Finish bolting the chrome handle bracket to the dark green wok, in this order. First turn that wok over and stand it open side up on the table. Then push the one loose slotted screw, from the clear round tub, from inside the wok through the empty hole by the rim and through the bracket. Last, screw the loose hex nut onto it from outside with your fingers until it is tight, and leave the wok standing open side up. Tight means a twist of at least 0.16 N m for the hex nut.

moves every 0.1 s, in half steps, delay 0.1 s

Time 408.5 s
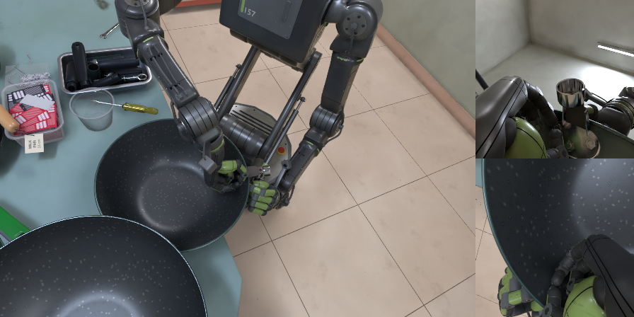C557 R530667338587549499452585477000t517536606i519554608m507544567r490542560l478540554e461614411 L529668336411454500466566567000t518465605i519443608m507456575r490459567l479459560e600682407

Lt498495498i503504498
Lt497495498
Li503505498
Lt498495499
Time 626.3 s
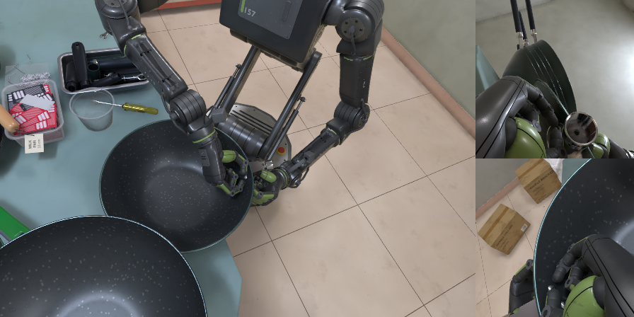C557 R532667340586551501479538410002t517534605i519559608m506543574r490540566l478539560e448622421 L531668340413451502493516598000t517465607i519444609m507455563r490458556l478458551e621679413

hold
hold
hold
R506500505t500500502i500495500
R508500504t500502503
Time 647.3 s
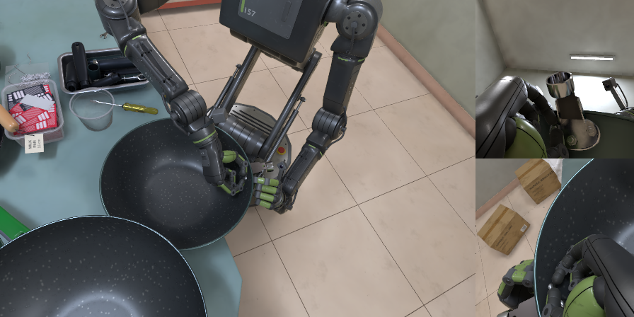C557 R532667340586551501478538410000t517535605i519556608m506545563r490543556l478542550e448622421 L530667339409459498461585535000t519464606i519443607m506455563r490457556l478458551e601681403

hold
R508500504t503509496i501492495 L492490506t500483489i503515492
R505500504t501503499i500497499 L496492505t500495497i501505498
R502498503t500499500i500501500 L500496503497500500500t500501500i500499500
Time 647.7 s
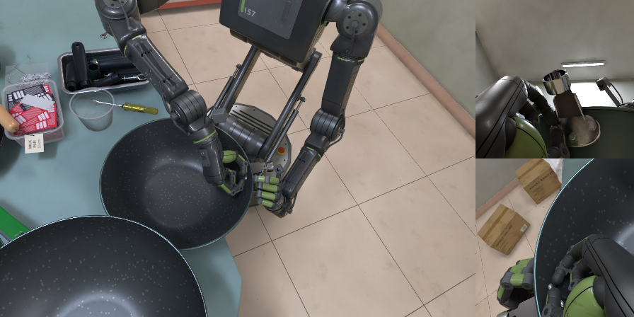C557 R532667340586551501479538410000t517535605i518556608m506545563r490543556l478542550e448622422 L530667339409458497459587529000t520464606i519443607m506455563r490457556l478458551e599681402

R500496503 L502498503t500502500i500498500
R498496501 L508500504507502502500
L512504506518508504500i500498500m500500501r500501501l500500501
Rt500501500i500502500m500499502r500499502l500499501 L515506506525512506500t499501500m500501505r500502503l501502503
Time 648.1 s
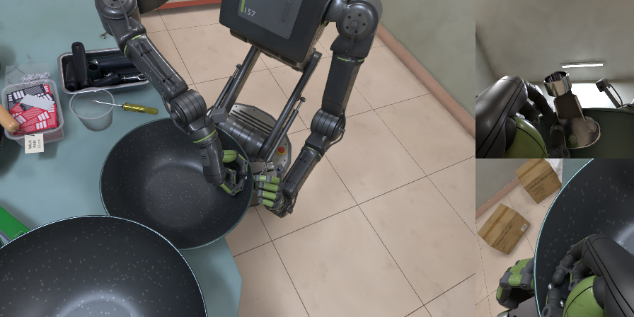C557 R532667341586551501479538410002t517535605i518557608m506545563r490543556l478542550e448622422 L531667340409458498459586531003t520466606i519442607m506455563r490457556l478458551e600681402

Rt500501501i500501500m500499506r500497503l500499503 L515508504529512508500i499499501m500502507r500503504l501503504
Rr500498506l501498506 L514506505532512509500t498500500i499499501m500501507r500502506l500501504
Rm500500506r500500504l500499504 L512506506532514509500m500500506r500500504l500500503
Rm500500502r500500504l500500503 L512506506532514509500m500500502r500500504l500500503
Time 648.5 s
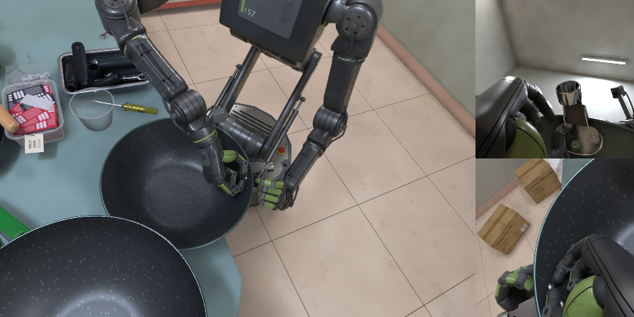C557 R532667341586551501479538410001t517535606i518559608m506544568r490540560l478540554e448622422 L535669340412453497459575552003t519467606i518440608m506457570r490460561l478461555e604682408

Rm500500502l500500502 L509506506533514507500m500500502
Rm500500502r500500502 L506504505532514506500r500500502
L505502504529514508500r500500502l501500501
Rm500500502r500500501 L504498502518508507500l501500501
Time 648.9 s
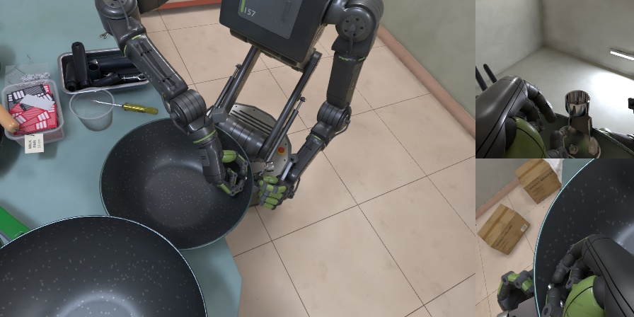C557 R532667341586551501479538410001t518535606i518559608m506544571r490541564l478540557e448622422 L537671341414450494462557573003t518467606i518440608m506457573r490460565l478461558e608682414

Rl501499501 L501498502506502501500
Ll500500501
hold
hold
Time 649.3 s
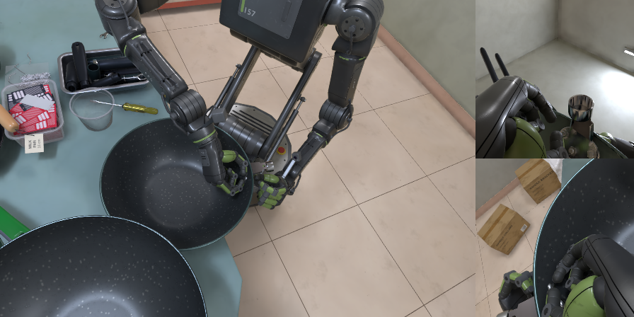C557 R532667340586551501479538410001t518536606i518559608m506544573r490541565l479539558e448622422 L537671341415448493464550579003t518467606i518440608m506457573r490460566l478461560e610682416

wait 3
Lt500501502i500498503
Lt500507508i498490511
Lt501520517i497473517
Lt498537515i497464512m500500501
Lt499534508i500470504
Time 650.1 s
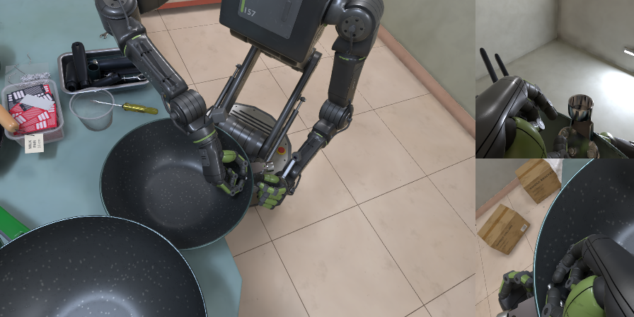C557 R532667340586551501479538410001t518536606i518559608m506544573r490541565l479539558e448622422 L537671341415448493464550579018t518475616i516426621m506457574r490460566l478461560e610682416

Lt498523501i500483499
Lt499511498i501493498
hold
Lt499502499
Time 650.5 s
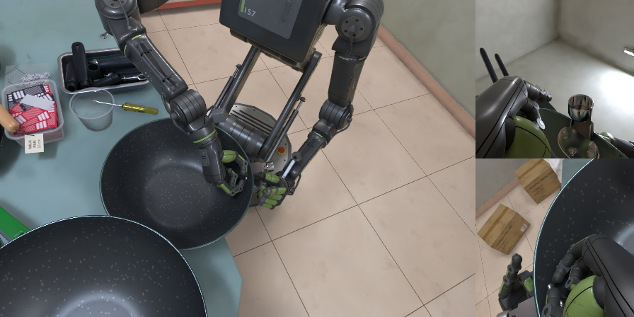C557 R532667340586551501479538410001t518536606i518559608m506544573r490541565l479539558e448622422 L537671341415448493464550579069t516510624i515397624m506457574r490460566l478461560e610682416

hold
hold
hold
L500496500503500500500t500484502i500509501
Lt500482502i500511501
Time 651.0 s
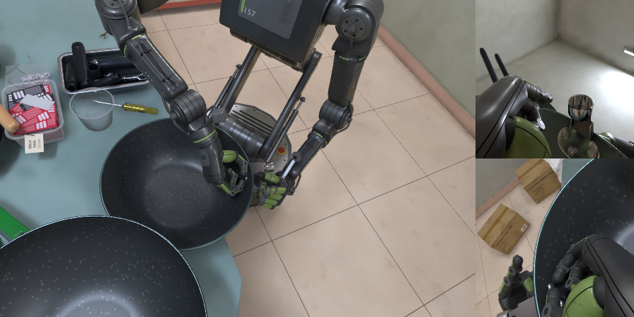C557 R532667340586551501479538410001t518536606i518559608m506544573r490541565l479539558e448622422 L537671341415448493464549579069t515512623i516399625m506457574r490460566l478461560e610682416

L498496501502502499500t500484501
Lt500488500
L501498502t500488500i500505499
Lt500487500i499508499
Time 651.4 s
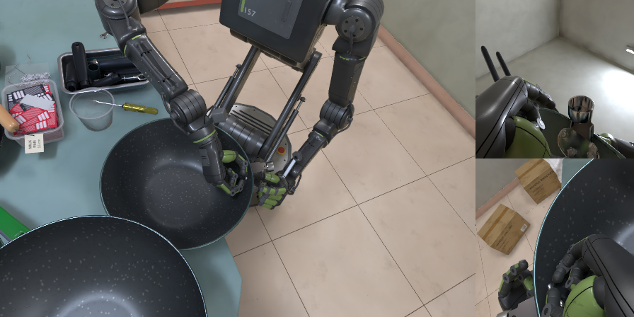C557 R532667340586551501479538410001t518535606i518559608m506544573r490541565l479539558e448622422 L537670341414449493465548580042t515491625i516410626m506457574r490460566l478461560e610682416

Lt500489500i500509499
Lt500491500i500511500
Lt500492500i500512500
L500498503501500502500t500491500i500512500
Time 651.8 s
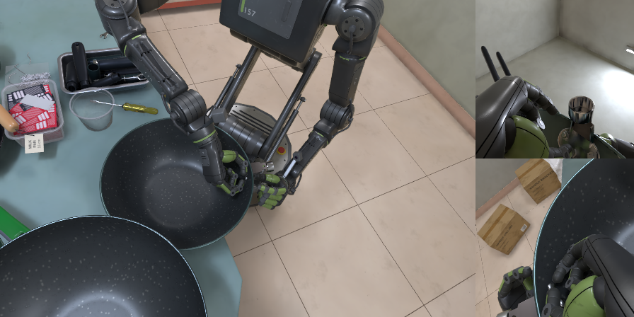C557 R532667340586551501479538410001t518535606i518559608m506544573r490541565l479539558e448622422 L537671341414449493465548580023t515477625i515423626m506457574r490460566l478461560e611682416

L500498503507504502500t500492500i500512500
L500498503513508500500t500496500i500508500
L500496503516508501500t500497500i500505500
L498496501516508501500t500495499i500505499r500500499
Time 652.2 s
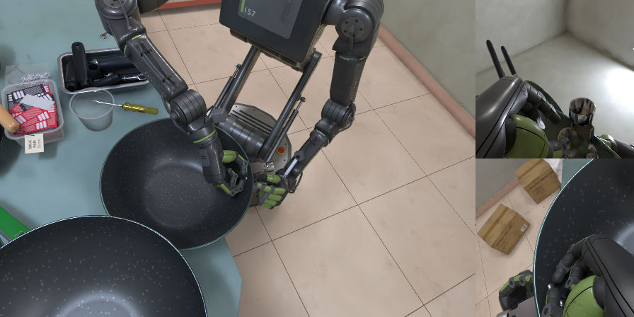C557 R532667340586551501479538410001t518535606i518559608m506544573r490541565l479539558e448622422 L537671341414449493467543584008t515469625i515436626m507457574r490460566l478461560e612682417

L498498501516510501500t501485495i502514495m500500497r500500497l501500498
Rm500500501r500500501 L498498501516510501500t500500499i500501500m500499500r500501500l501500500
Rl500500501 L497496502516510501500t500504501m500500501r500500501
Rm500500501 L497496502516510501500l500500501
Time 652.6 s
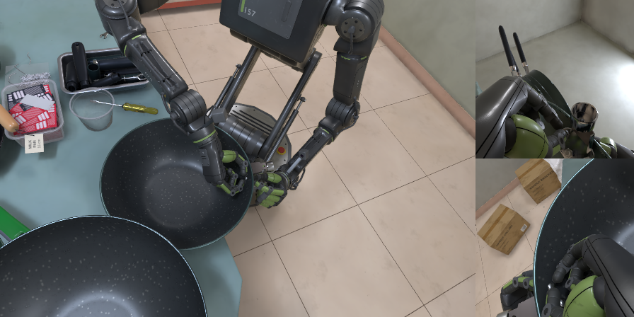C557 R532667340586551501479538410001t518535606i518559608m506543573r490540565l479539558e448622422 L537670341414449493474531591000t515462623i516443624m507456573r490460565l479461559e615681418

L497496502516508501500
L497496502516508501500
L498496501516510501500
Rm500500501 L498496501516510501500
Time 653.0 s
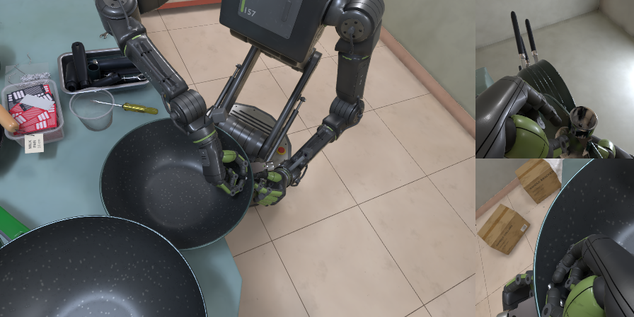C557 R532667341586551501479538410001t518535606i518559608m506543574r490541565l479539559e448622422 L536670341414449493480520596004t515467624i516439625m507457575r490460566l479461560e619680419

L497496502516508501500
Rr500500501 L497496502516508501500
L497496502516510501500
L498498501516510501500
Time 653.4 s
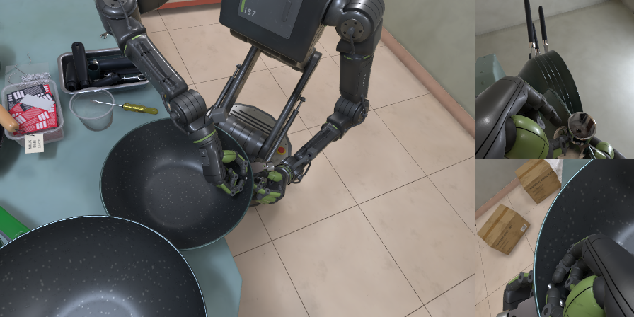C557 R532667341586551501479538410000t518535606i518559608m507543574r490541566l479539559e448622422 L536670341414450492487508599005t515467624i516439625m507457575r490460566l479461560e622679420

L498496501516508501500
L497496502516508501500
hold
L500498503503502500500
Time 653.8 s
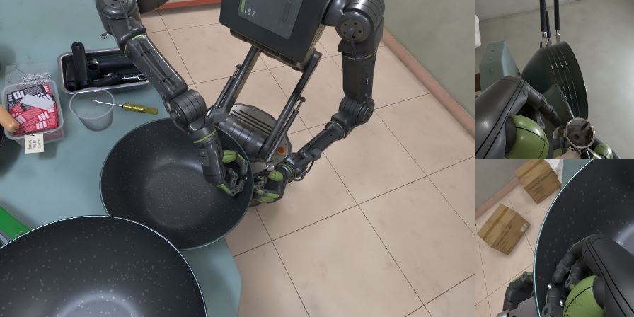C557 R532667341586551501479538410000t518535606i518559608m507543574r490541566l479539559e448622422 L535670341414450492493496600005t515467624i516439625m507457575r490460566l479461560e626678419

hold
hold
hold
L497498500t500499500i500501500
L495498496t500494498i501505498m500500499r500500499l500500499
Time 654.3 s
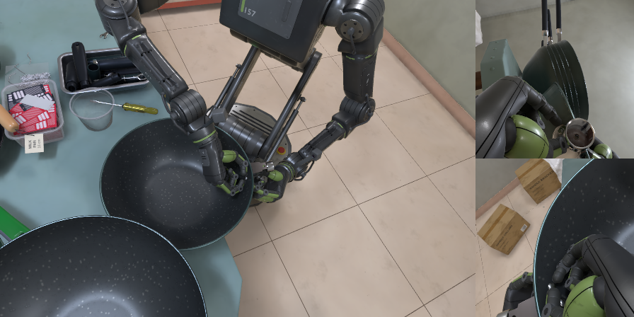C557 R532667341586551501479538410000t518535606i518559608m507543574r490541566l479539559e448622422 L536670341414450492494495600005t515467624i516439625m507457575r490460566l479461560e626677419

L493498498t500499500i500501500r499500500l500501500
L496496501t501493498i501506498m500500499r500500499l500500499
L497496502t501490497i502510497m500500497r500500497l500500498
L496496501t500495499i500504499m500500497l501500497
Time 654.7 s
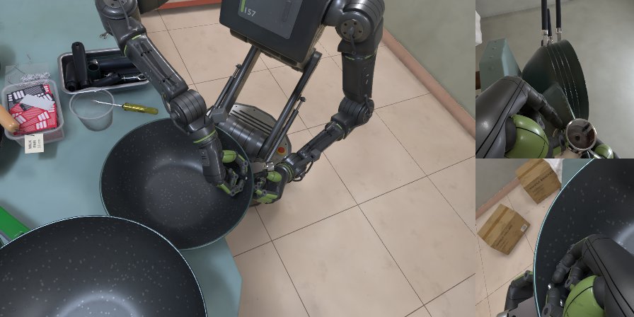C557 R532667340586551501479538410000t518535606i518559608m507543574r490541566l479539559e448622422 L535669340414450492494495600000t516463623i516444624m507457574r490460565l478461559e625678418

L496496501m500500497r500500497l501499498
Lm500500498r500499498l500499498
Lt500496499i500502500m500500498
Lm500500498r500499498l500500499
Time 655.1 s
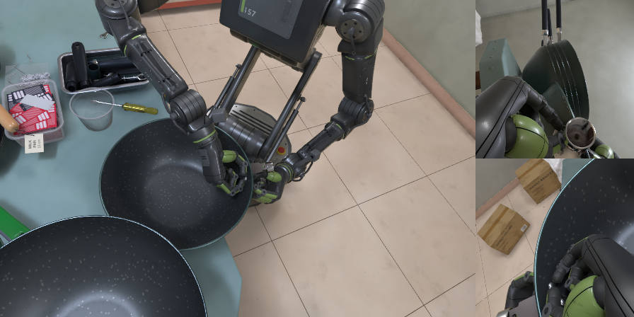C557 R532667340586551501479538410000t517536606i518559608m507543574r490541566l479539559e448622422 L534670340414450492494495600000t515462623i516445624m507457570r490459562l479460556e625678418

Rt500499501 Lt500497499
Rt500498501 L498496504t500499500i500501500m500500501r500501500
L500496503t500501500i500499500r500501501l500500501
Lt500502500i500498499r500500501
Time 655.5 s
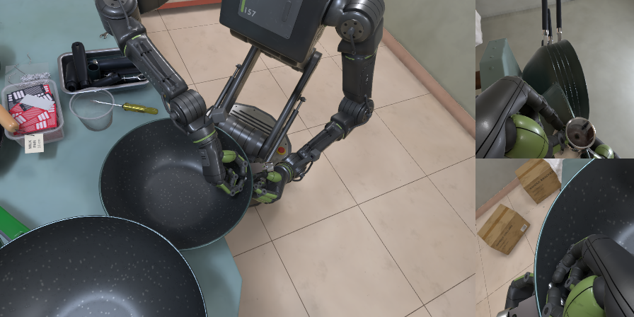C557 R532667340586551501479538410000t517536606i518559608m507543574r490541566l479539559e448622422 L534670340414450492494495600000t515462623i516444625m507457569r490459561l478460555e625678419

hold
R501498502 L497496502i500499500
hold
R503498500 L496496501
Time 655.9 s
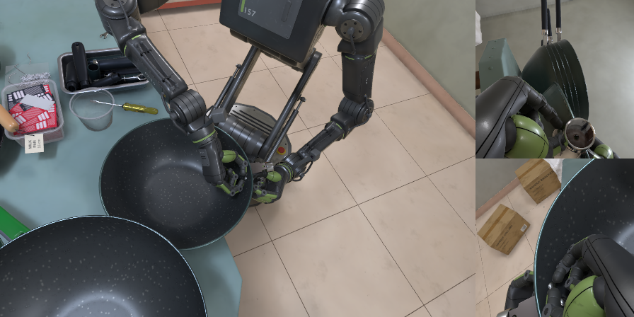C557 R532667340586551501479538410001t517535606i518559608m507543574r490541566l479539559e448622422 L534669340414450492494495600000t515464623i516443624m507456570r490459562l478460556e625678418

R504500502 L494494502
hold
R502500503t501498502
hold
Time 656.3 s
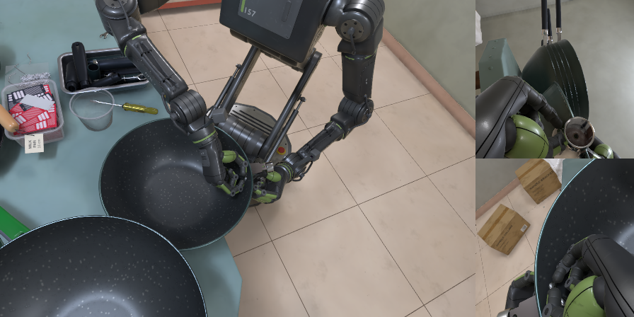C557 R532667340586551501479538410000t517536606i518559608m507543574r490541566l479539559e448622421 L534669340414450492494495600000t515463623i516442624m507456570r490459562l478460556e625678418

hold
hold
hold
Rt501498502 Lt500501501
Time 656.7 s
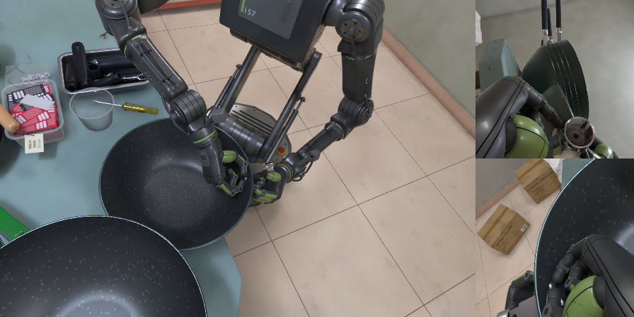C557 R532667340586551501479538410000t517536606i518559608m507543574r490541566l479539559e448622422 L534669340414450492494495600000t516463623i516442624m507456570r490459562l478460556e625678418

hold
Li500501500
Lt500502500i500501499
Rt501497503
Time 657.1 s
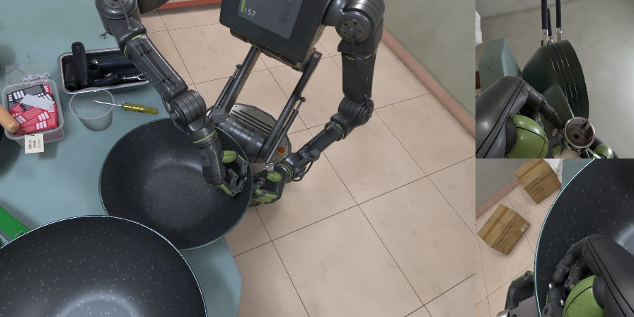C557 R532667340586551501479538410000t517536606i518559608m507543574r490541566l479539559e448622422 L534669340414450492494495600000t516463624i516442624m507456570r490459562l478460556e625678418

Li500502499
hold
hold
Lt500499500i500499500m499500504r500501504l501501503
Lt500497500i500501500m500500502r500500502l501501501
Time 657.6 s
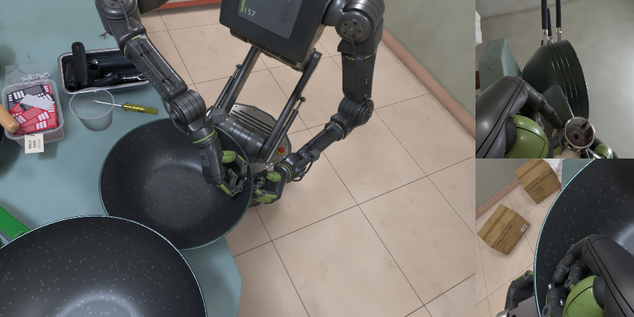C557 R532667340586551501479538410001t517535607i518559608m507543574r490541566l479539559e448622422 L534669340414450492494495600000t516464623i516443624m507456570r490459562l478460556e625678418

Lm500500499r500500499l501500499
Rt501497502 Lm500500497
Lt500497499i500503499m500500497r500499498
Lm500500497r500499498l500499498
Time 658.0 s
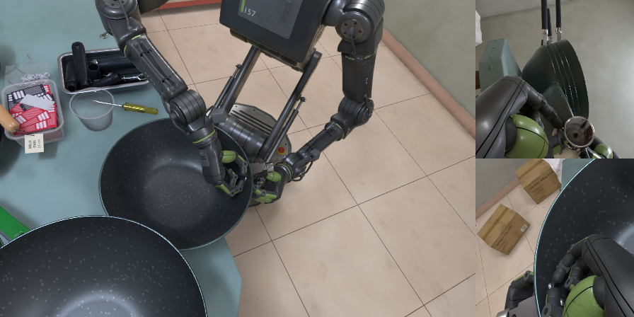C557 R532667340586551501479538410000t518536607i518559608m507543574r490541566l479539559e448622422 L534669340414450492494495600000t516462623i516442624m507456571r490460562l479461556e625678418

Li500502500m500500497r500499498
Lt500499500i500501500r500499498l500499498
Rt501497501 Lt500501500i500499500
Lt500501501m500500501r499500500l500500501
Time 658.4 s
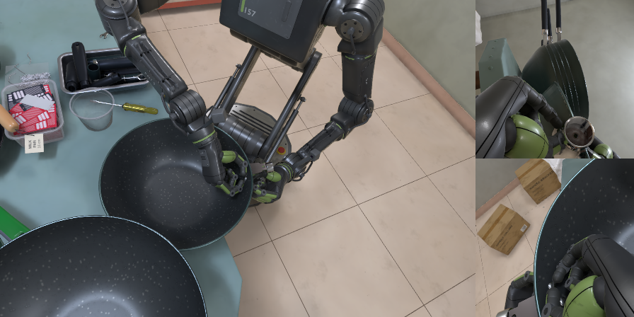C557 R531667340586551501479538410000t518536607i518559608m507543574r490541566l479539559e448622422 L534669340414450492494495600000t516462623i516442624m507456567r490458560l479459554e625678418

Lt500502501r500501501
Lm500500502r500501502l500501502
Lt499502501m500500502
Li499499501r500500502
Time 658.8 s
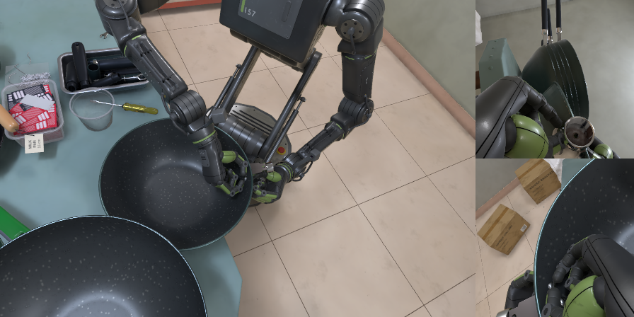C557 R532667340586551501479538410000t518535606i518559608m507543574r490541566l479539559e448622422 L534669340414450492494495600000t516462623i516442624m507456568r490459561l478460555e625678418

Lt499503501m500500502l501500501
Li500499501
Rt500497501 Lr500500501l500500501
Li500499500m500500501
Rt500498501 Lt500506501m500500502r500500502l500500502
Lt499507501
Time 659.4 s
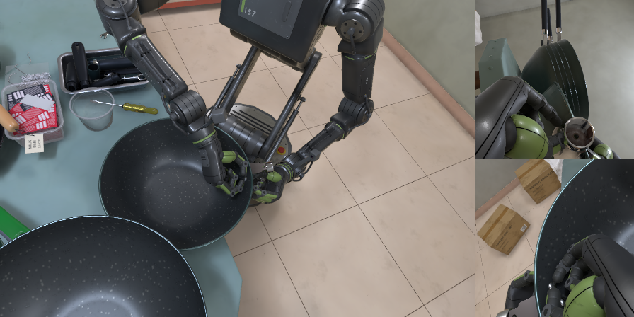C557 R532667340586551501479538410001t517535605i518558608m507543574r490541566l479539559e448622422 L534669340414450492494495600000t515463624i516440625m507456571r490459563l478460557e625678418

Lt499508501m499500502r500500502
Ll500500501
Lt500507501m500500501r500501501l500501501
Rt501499501 Lt500506501m500500501
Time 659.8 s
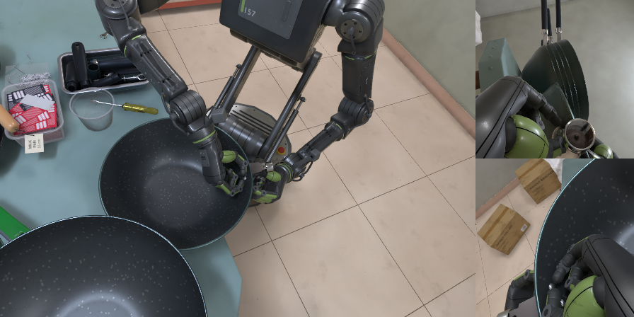C557 R532667340586551501479538410001t517535605i518558608m507543574r490541566l479539559e448622422 L534669340414450492494495600004t515467624i516439625m506457574r490459565l478460559e625678418

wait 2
Rt501500501
Lt500504502
hold
R504500502t501500500 L494494502
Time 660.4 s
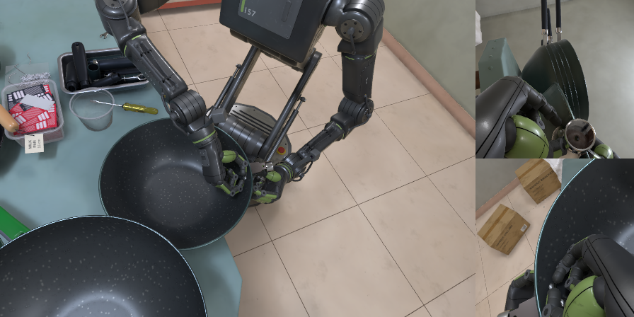C557 R532667340586551501479538410001t517535605i518558608m507543574r490541566l479539559e448622422 L534669340414450492494495600006t515468624i516439625m506457574r490460566l478461560e625678418

R506502501 L491494502
L490492503t499503501
R507502502i499501500 L488492504
hold
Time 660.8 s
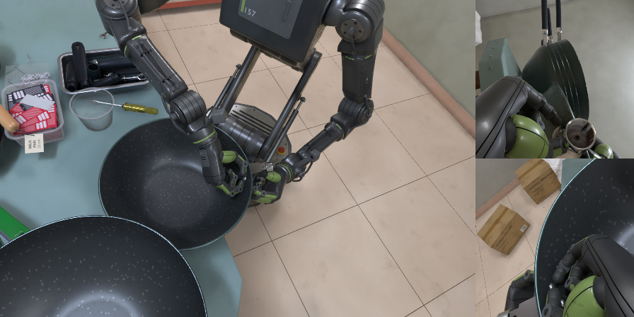C557 R532667340586551501478538410001t517535605i519558608m507543574r490541566l479539559e448622421 L534669340414450492494495600005t515467625i516439625m506457574r490460566l478461560e625678418

hold
Rt501500501
Rt501499502i500496501
R511504504t500499502 Lt498506500
R514506505i500496501
